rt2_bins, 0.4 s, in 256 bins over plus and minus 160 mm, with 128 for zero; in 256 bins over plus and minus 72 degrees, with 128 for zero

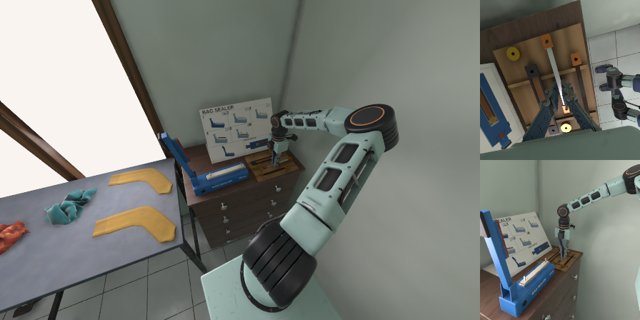R 462 -339 31, 0 -8 -100, -100 7 -1, 9. Base. Camera -7 101 687, 63 -30 -72, -43 -90 0

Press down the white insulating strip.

0 128 128 149 128 128 128 255 128 128 128
